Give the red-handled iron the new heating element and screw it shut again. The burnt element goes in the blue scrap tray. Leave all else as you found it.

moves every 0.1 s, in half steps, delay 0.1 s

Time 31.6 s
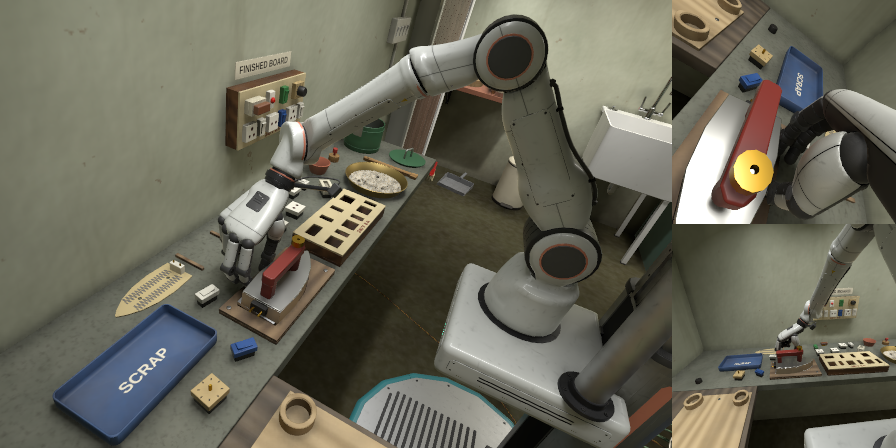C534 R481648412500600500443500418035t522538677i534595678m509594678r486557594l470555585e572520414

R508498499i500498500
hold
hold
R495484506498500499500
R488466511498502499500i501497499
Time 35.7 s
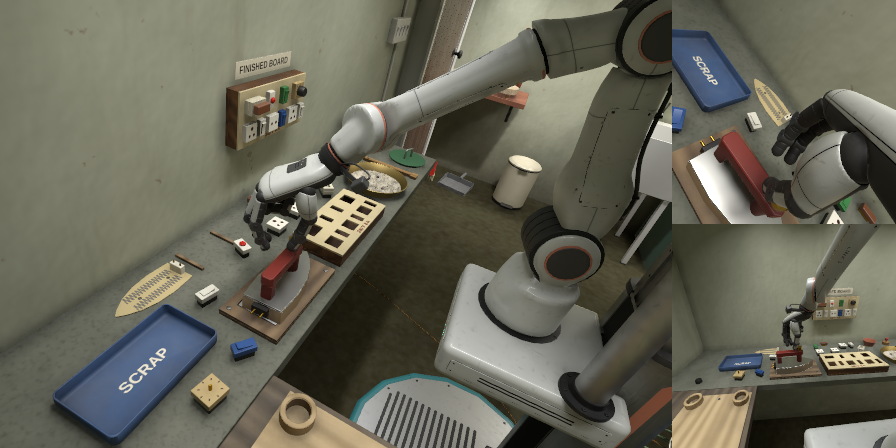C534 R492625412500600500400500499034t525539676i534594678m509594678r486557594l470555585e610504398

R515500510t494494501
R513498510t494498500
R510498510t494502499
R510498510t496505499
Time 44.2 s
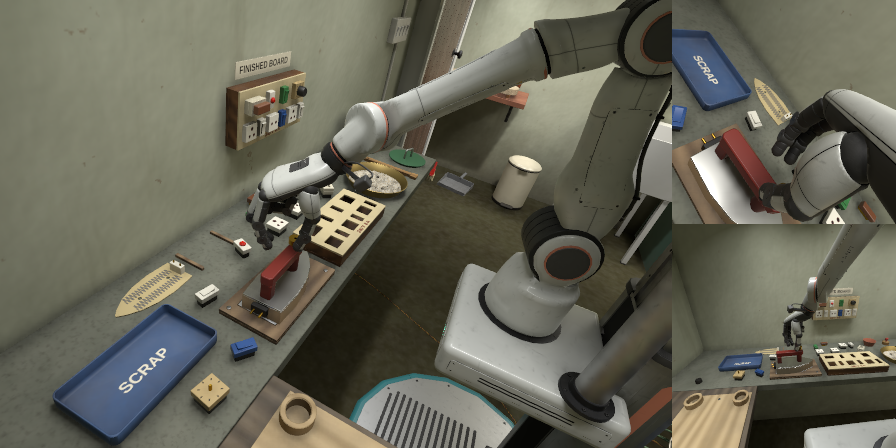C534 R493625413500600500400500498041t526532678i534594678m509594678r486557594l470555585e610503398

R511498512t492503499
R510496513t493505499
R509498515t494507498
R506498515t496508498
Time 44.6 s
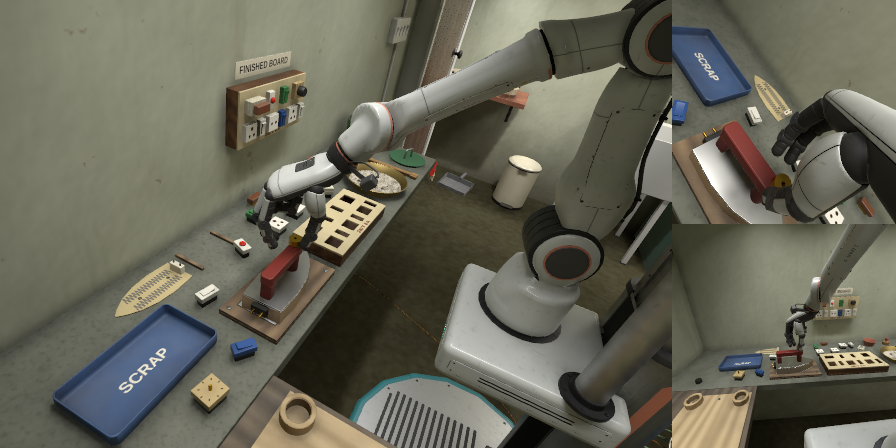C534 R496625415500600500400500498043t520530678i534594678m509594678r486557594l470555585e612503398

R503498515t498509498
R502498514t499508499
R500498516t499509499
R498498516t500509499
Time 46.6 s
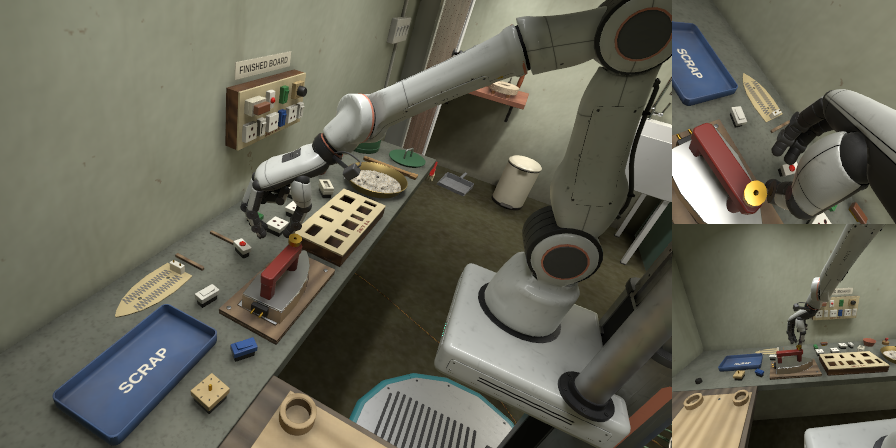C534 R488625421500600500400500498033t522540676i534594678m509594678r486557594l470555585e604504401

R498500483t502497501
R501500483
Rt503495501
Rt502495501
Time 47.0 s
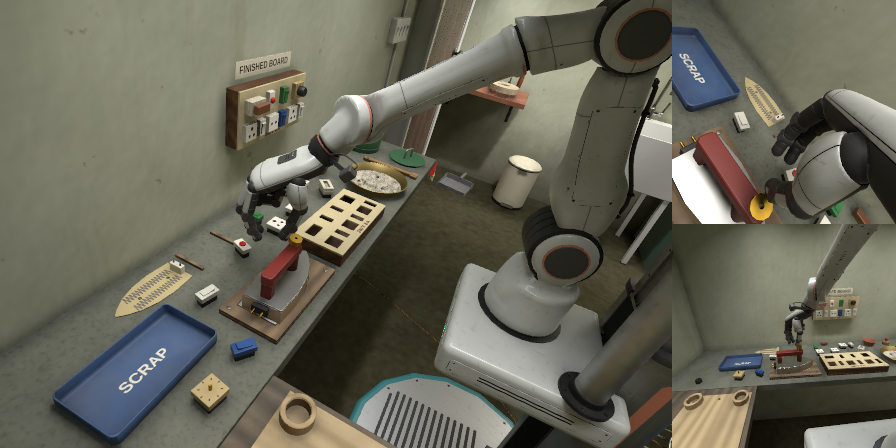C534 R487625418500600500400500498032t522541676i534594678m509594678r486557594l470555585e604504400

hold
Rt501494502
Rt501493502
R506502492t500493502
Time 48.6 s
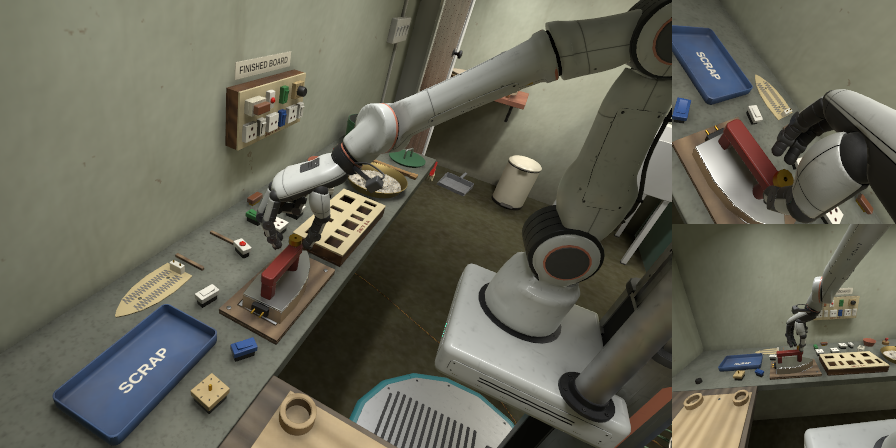C534 R498625416499600500400499498040t519532677i534594678m509594678r486557594l470555585e614503397

hold
Rt502503500
hold
R502498501
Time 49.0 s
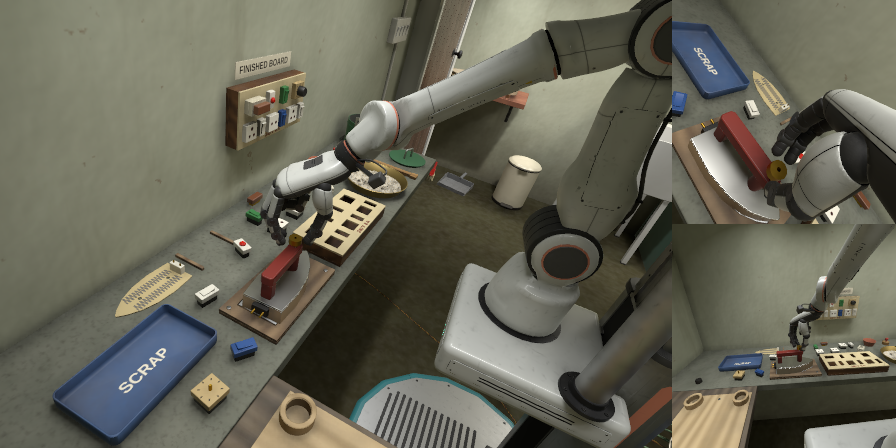C534 R499625418500600500400500498035t521538676i534594678m509594678r486557594l470555585e614503398

R498498503
R492496507
R488498508
R487498510
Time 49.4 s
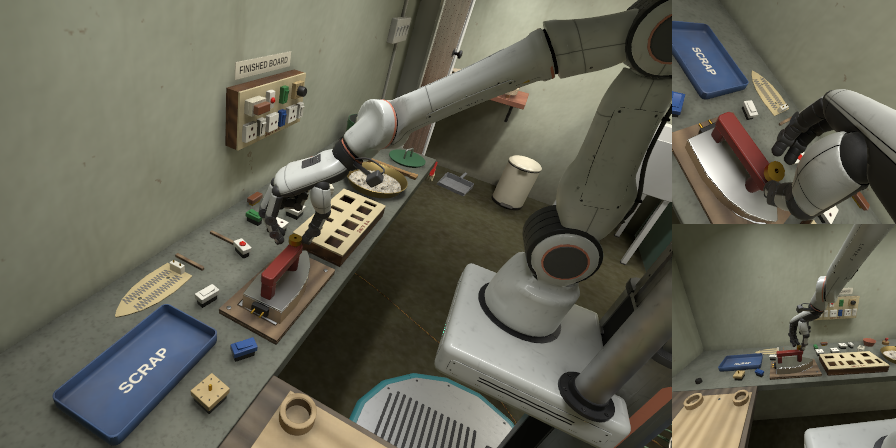C534 R498625419500600500400500498036t521537677i534594678m509594678r486557594l470555585e613503398

R488500511
R490498510t500505499
R491498508
R492498507t502506499
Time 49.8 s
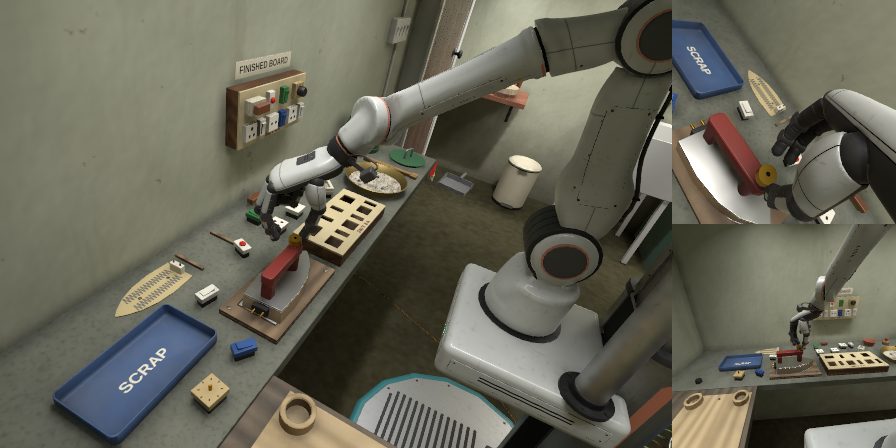C534 R496625421500600500400500498038t519535677i534594678m509594678r486557594l470555585e611503399

R492500507t503506499
R491500505t504506500
R488498503
R487498500
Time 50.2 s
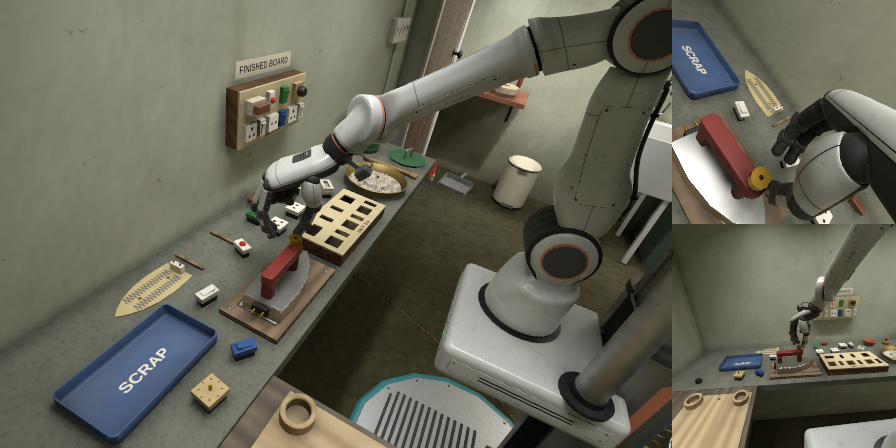C534 R493625423500600500400500498033t520540676i534594678m509594678r486557594l470555585e609504400

R488500498t504502500
R488500498t503500500
R488498496
R489498491t502499500
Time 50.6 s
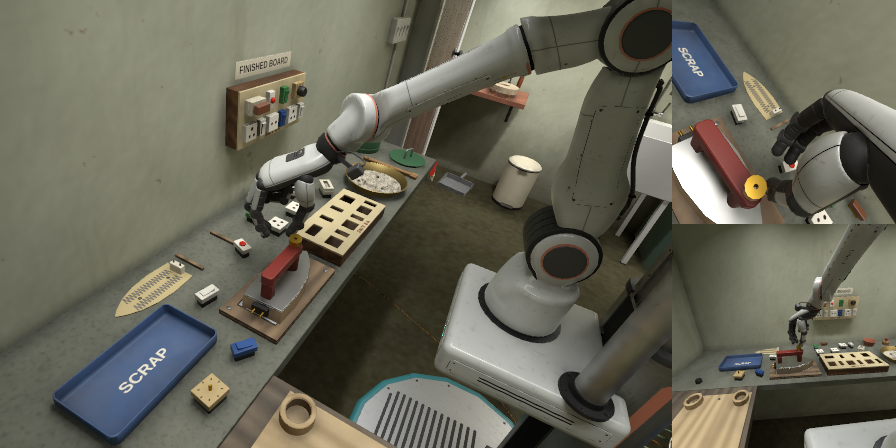C534 R490625422500600500400500498031t522542676i534594678m509594678r486557594l470555585e606504401

R490498490t501498500
R492498488t501497500
R494500485t500497500
R497500485t500496500
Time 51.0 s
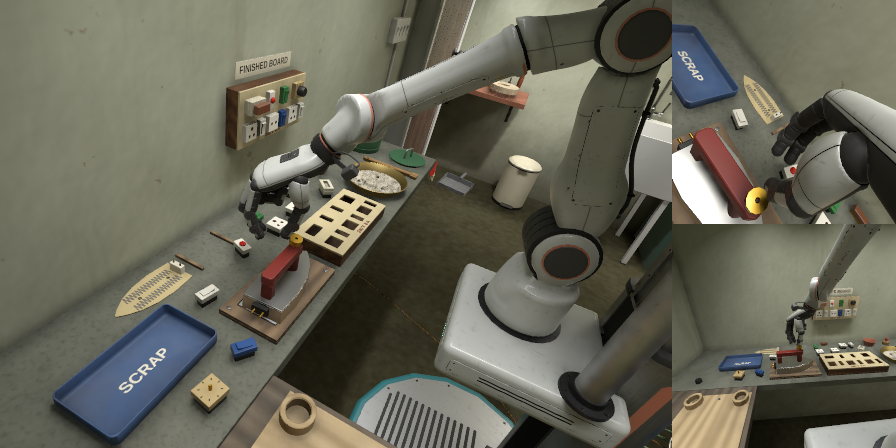C534 R488625420500600500400500498031t523542676i534594678m509594678r486557594l470555585e604504401

R502500484
R505498484t500496501
R507498485t501495501
R510500485
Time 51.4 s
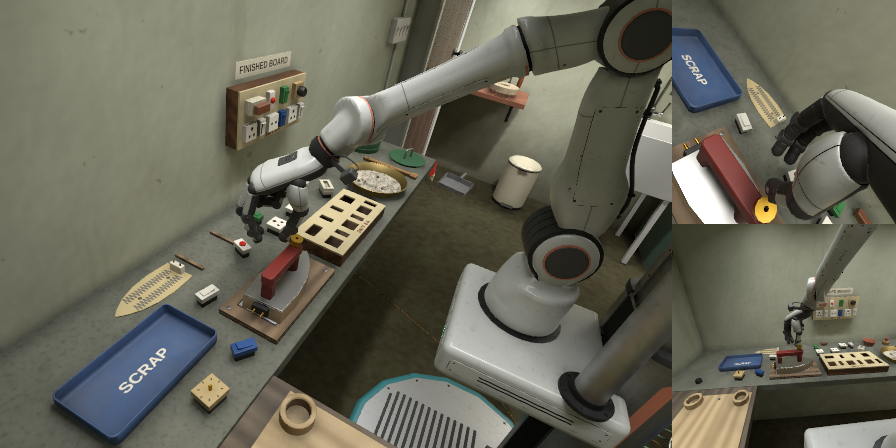C534 R487625417500600500400500498031t521542676i534594678m509594678r486557594l470555585e605504400

R513500487t501494501
R516500490t500493502
R517500491
R519500495t498491502
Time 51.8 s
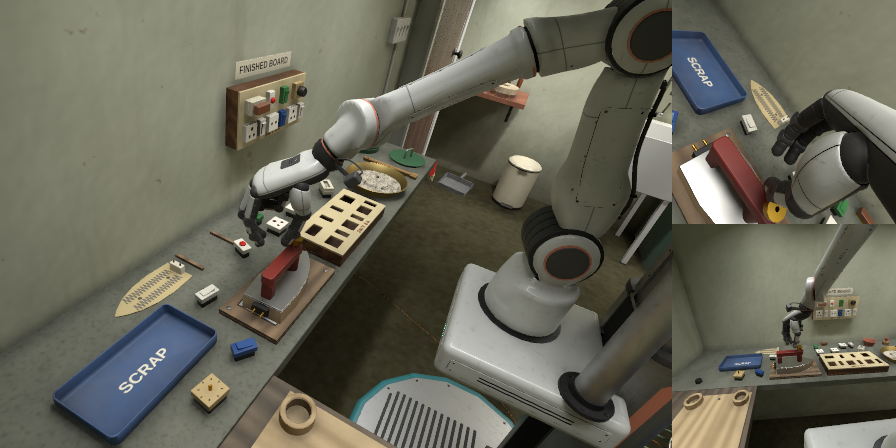C534 R489625414500600500400500498031t524542676i534594678m509594678r486557594l470555585e607504399

R518500499t496492501
R518500504
R518500506t494495500
R517500508
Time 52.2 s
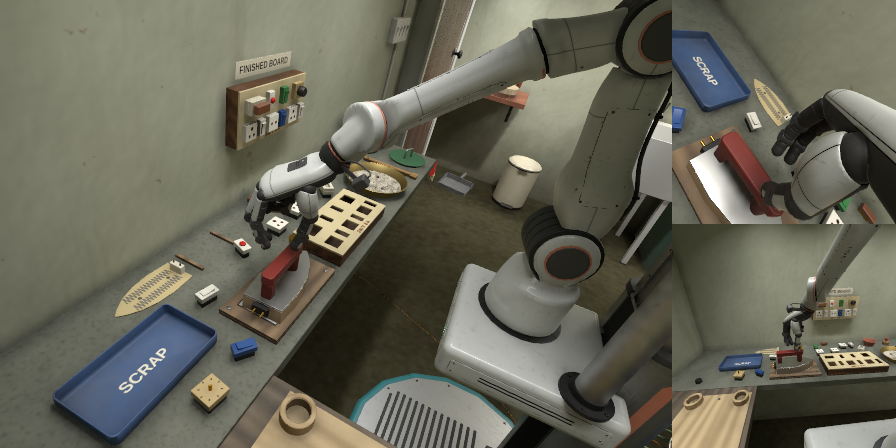C534 R493625413500600500400500498038t524535677i534594678m509594678r486557594l470555585e609504398

R514500508t494500500
R513498510t493502500
R510498513t494504499
R507498513t496506499
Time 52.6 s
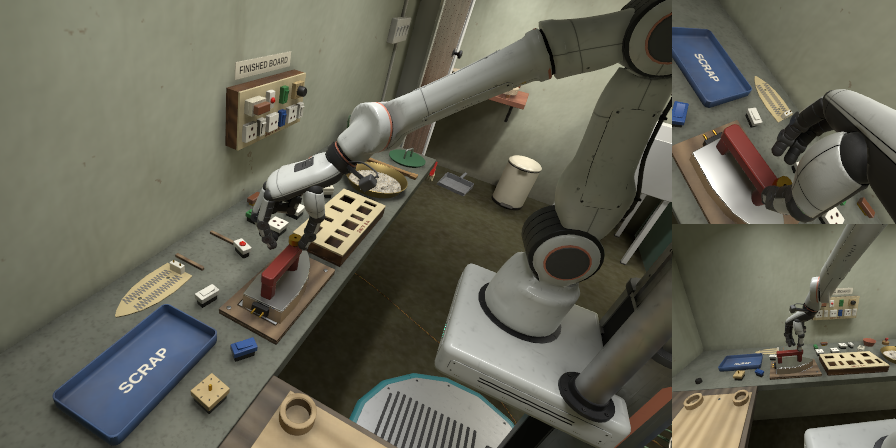C534 R496625414500600500400500498042t520531678i534594678m509594678r486557594l470555585e612503398

R507498513t497508498
R504498514t498509498
R503498515t500510498
R503498512t501509499
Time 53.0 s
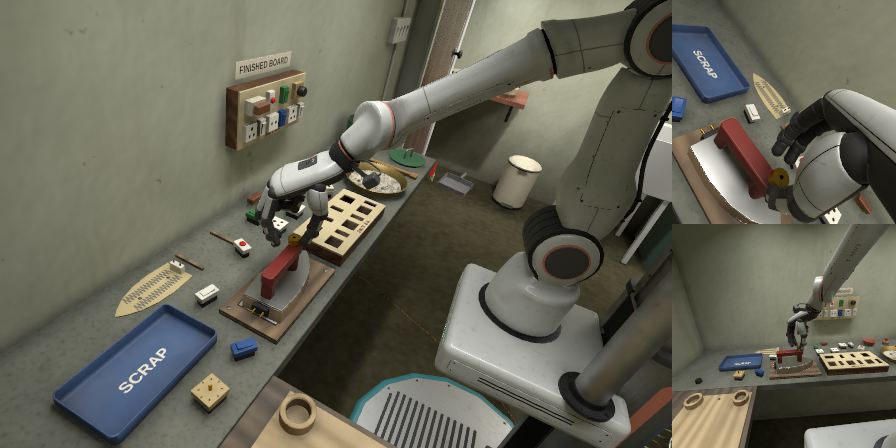C534 R497625417500600500400500498039t518534677i534594678m509594678r486557594l470555585e613503398

R511498509t502509499
R519498505t502509499
Rt502507499
R506498502t502502500
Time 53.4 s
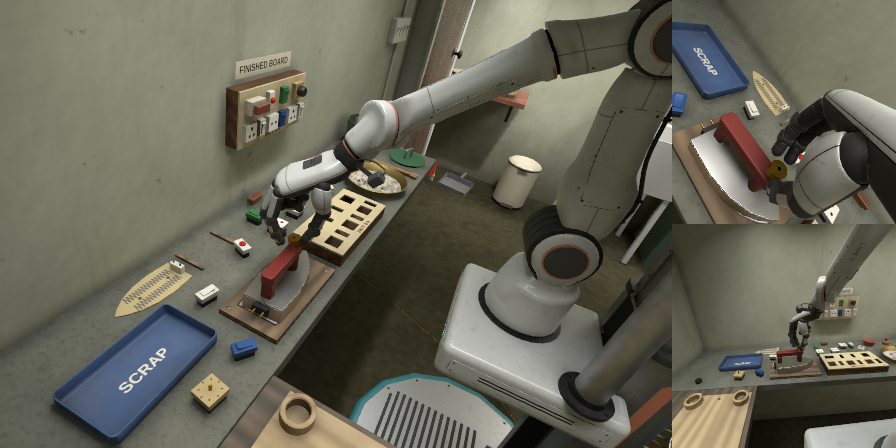C534 R499625418500600500400500498029t520544676i534594678m509594678r486557594l470555585e615503397

Rt502497500
Rt502496501
Rt501496501
hold
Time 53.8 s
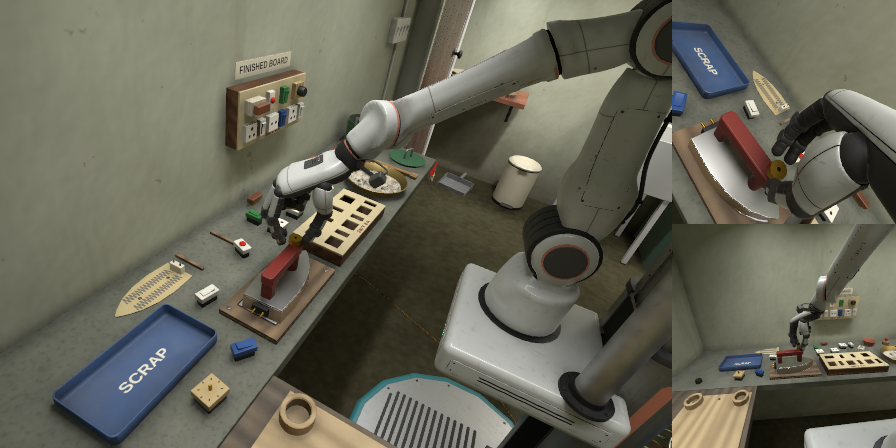C534 R500625418500600500400500498032t522541676i534594678m509594678r486557594l470555585e615503397

R503500500500502500500t500505500i500495500m500495500
R506500499500506500500t500506500
R506500499500508500500t500506500i500495500m500495500
Rt500501500i500499500m500499500
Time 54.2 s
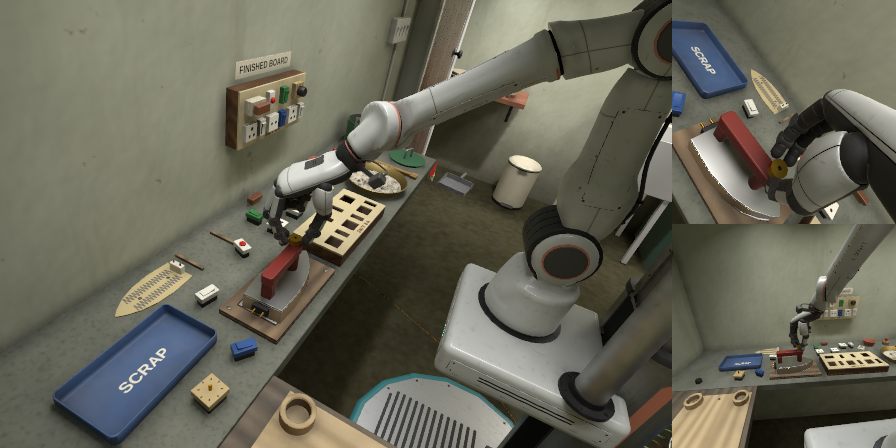C534 R500625418500600500400500501025t522544677i534590678m509590678r486557594l470555585e615503397

Rt500505498i500497499m500497499r500500499l500500499
R502498501t501512497i499494499m500494498r500500496l500500497
R504498501500492500500t501518495i499491498m500491497l501501496
R504498501501478498500r500500496l501501496
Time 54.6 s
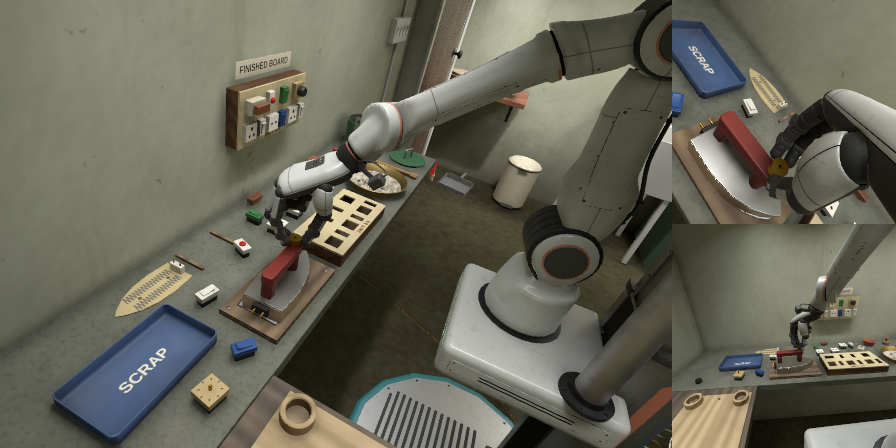C534 R500625418500600500400500501019t522547676i534588678m509587678r486557591l470556583e616503397

R502500501500468500500i499491497m499492497r500500496l501501496
R500500500500464500500r500500496
R502498501500458500500i498491497r500501496l501501497
R502500501500444500500r499501496l500501497
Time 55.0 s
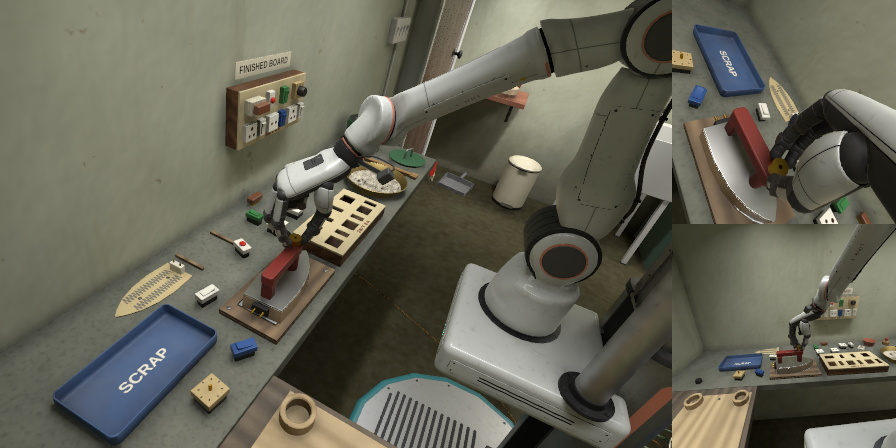C534 R500625418500600501403501477018t522548676i534587678m508587678r486557586l470557578e613503399

R500498503497430500500
R500498503498424499500r499501496l500501497
R502500501498422499500
R502500501498422499500t501515496l500501497
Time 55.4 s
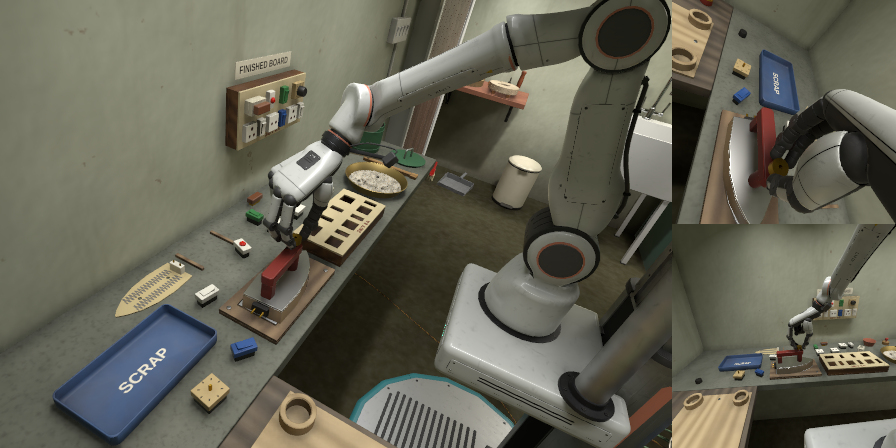C534 R500625418499600502427500431018t522548676i534587678m508587678r486558582l469558574e602505404

R502498501497430498500i499492498r500502498
R502494501498460496500
R502492501500486497500t501514496i499493498r500502499
R503492500t501512496m500494498
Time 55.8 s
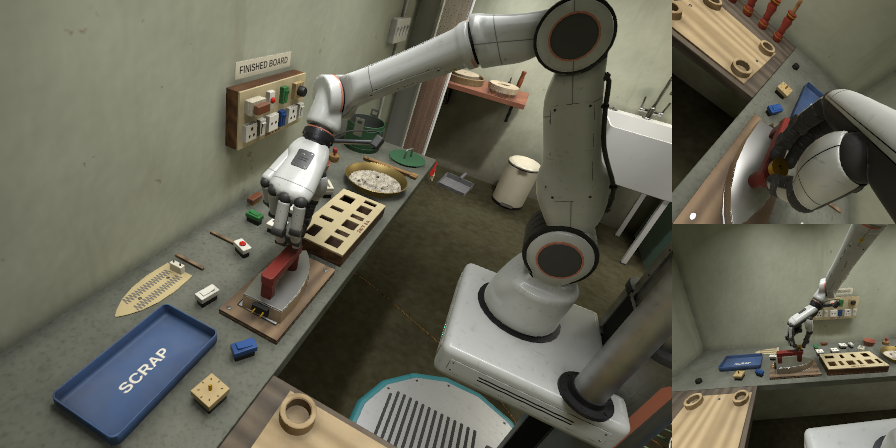C534 R500624418499600501461500408018t522548676i534587678m508587678r486560580l469559572e590509411

Rt501510497i499494498m500495498
Rt501509497i499495498
Rt501510497
R503494500t501513496i499494498m500494497
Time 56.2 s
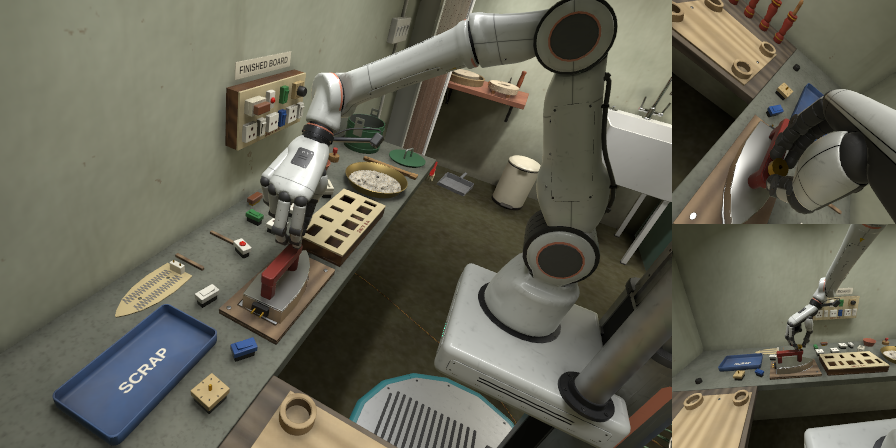C534 R500624418500600501460500408019t522547676i534587678m508587678r486560580l469559572e590510411

R503476500t501516495i498492498m500493497
R497458500500508500500
R482452504500528500500
R466462504500548500500i499491497
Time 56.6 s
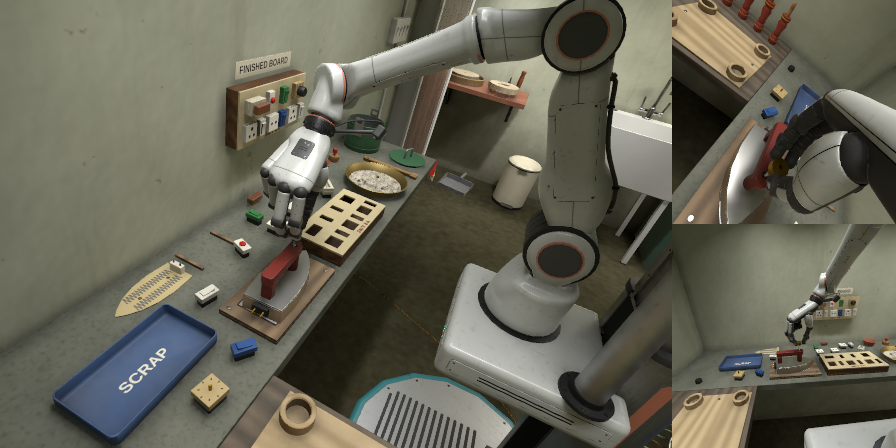C534 R499618418500600501456500410018t522548676i533587678m509587677r486560580l469559572e592509410

R455482505500562500500
R449502506500568500500
R447512506500572503500
R448512505502572504500
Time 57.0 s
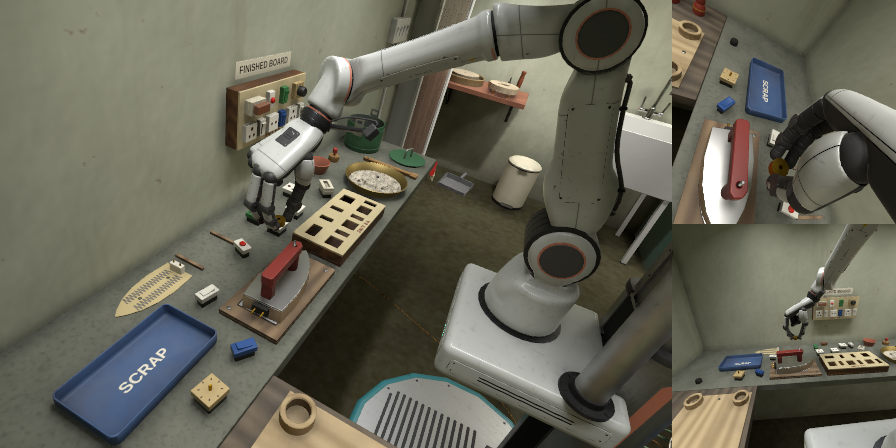C534 R489616419502600500420502440018t522548676i534587678m509587677r486561580l469559572e597507407

R456508504503562502500
R462506503503554502500
R466506504503548505500
R472506503503540505500
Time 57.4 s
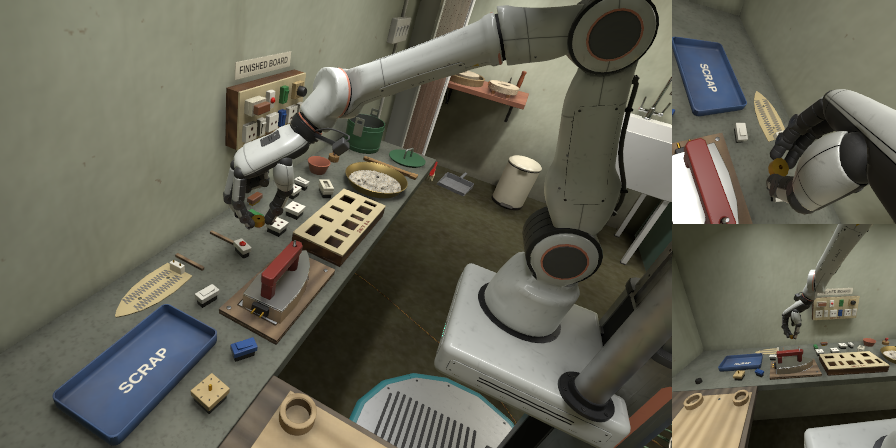C534 R479618420502600500402502481018t522548676i534587678m509587677r486561580l469559572e597506404

R476504501503534502500
R479504501502532501500
R479504501502530501500
R478508503502530501500
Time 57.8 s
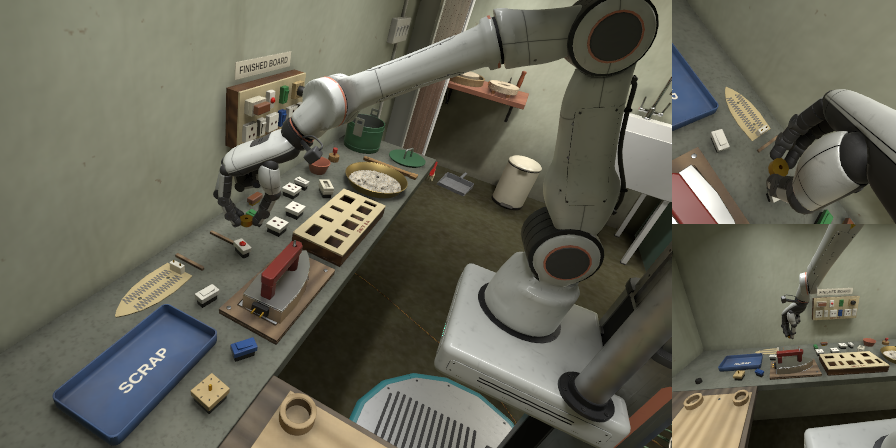C534 R473620421502600500400502508018t522548676i534587678m509587677r486561580l469559572e596507402

R479516504502530501500
R479522501502530501500
R480522502504530501500
R480526502504528501500
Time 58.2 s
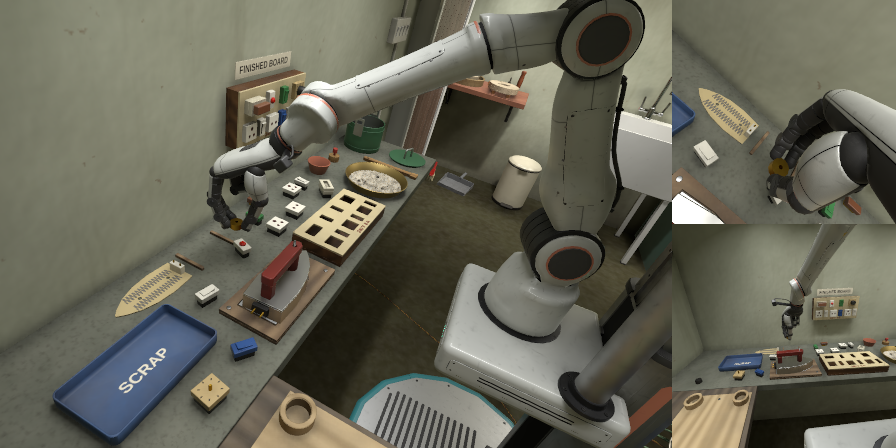C534 R468623421501600500405501530018t522548676i534587678m509587677r486561580l469559572e591508401

R482552504502526501500
R485578503502522501500
R492592501502512501500
R498588499
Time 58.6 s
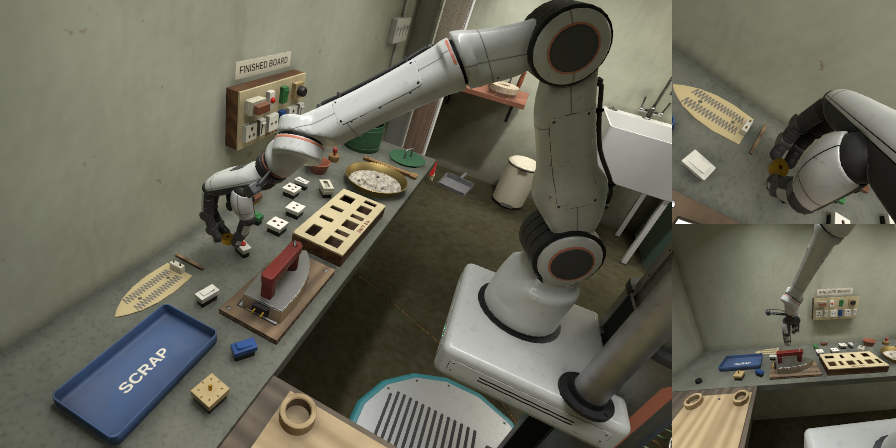C534 R464636421501600500412501547018t522548676i534587678m509587677r486561580l469559572e582512401

R503580500
R504568501
R504546501
R503526502
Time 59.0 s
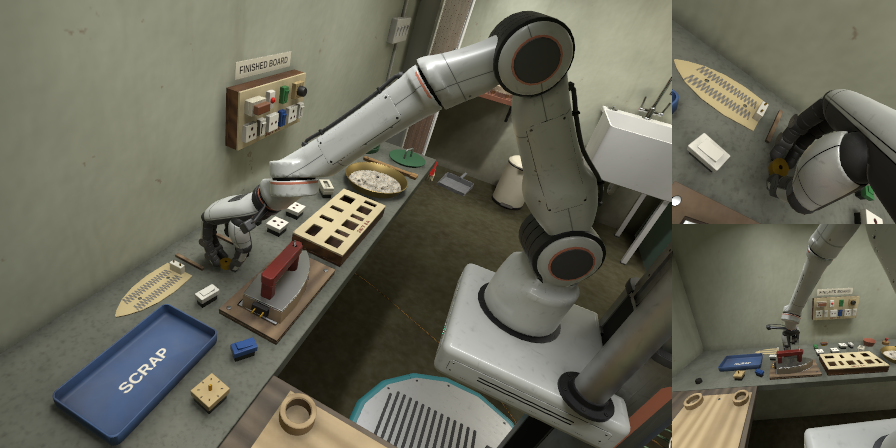C534 R464653421501600500412501547018t522548676i534587678m509587677r486561580l469559572e572518402

R502510501
hold
hold
hold
